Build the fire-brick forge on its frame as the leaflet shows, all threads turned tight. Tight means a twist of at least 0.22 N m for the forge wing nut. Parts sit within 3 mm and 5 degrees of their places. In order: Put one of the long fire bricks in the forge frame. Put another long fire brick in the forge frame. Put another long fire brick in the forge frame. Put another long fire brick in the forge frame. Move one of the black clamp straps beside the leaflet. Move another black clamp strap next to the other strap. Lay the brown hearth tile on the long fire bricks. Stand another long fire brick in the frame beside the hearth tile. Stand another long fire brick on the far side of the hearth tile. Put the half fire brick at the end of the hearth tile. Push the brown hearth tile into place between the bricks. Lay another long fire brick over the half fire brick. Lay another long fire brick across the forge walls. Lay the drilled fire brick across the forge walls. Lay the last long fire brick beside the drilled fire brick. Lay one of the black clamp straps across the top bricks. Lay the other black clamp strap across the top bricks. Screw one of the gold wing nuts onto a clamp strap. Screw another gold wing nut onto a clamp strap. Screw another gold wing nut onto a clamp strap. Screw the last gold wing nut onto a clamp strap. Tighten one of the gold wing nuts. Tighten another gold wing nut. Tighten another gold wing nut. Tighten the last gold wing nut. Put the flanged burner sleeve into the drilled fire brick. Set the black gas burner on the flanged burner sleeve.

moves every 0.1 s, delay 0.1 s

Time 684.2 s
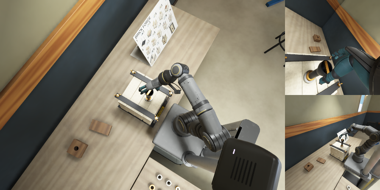C574 R514718320486599497403486480077t513495604i518584605m503584606e576675259

R524454529500505500500e491494513
R533462538500506500500
R538471545500507500500
R541477547500508500500
R538481544500507500500
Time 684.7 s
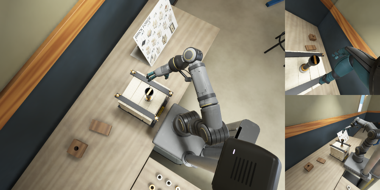C574 R525701332486599498402486487077t513495604i518584605m503584606e574673264

R533484537500506499500
R522490525500504499500
hold
R504498506
hold
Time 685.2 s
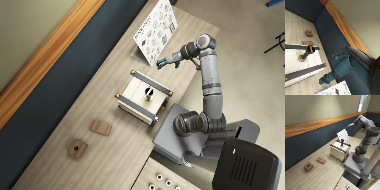C574 R536696344486599499401486493077t513495604i518584605m503584606e572671273

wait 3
R499500500
hold
R498499500
hold
hold
R499500501
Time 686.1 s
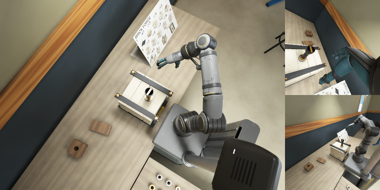C574 R535696344486599499401486493077t513495604i518584605m503584606e572671273

hold
hold
hold
hold
hold
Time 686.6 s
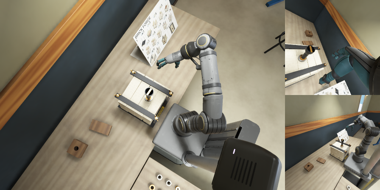C574 R535696344486599499401486493077t513495604i518584605m503584606e572671273

hold
hold
hold
hold
hold
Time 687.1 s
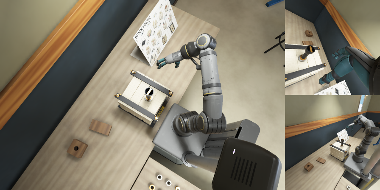C574 R535696344486599499401486493077t513495604i518584605m503584606e572671273

done
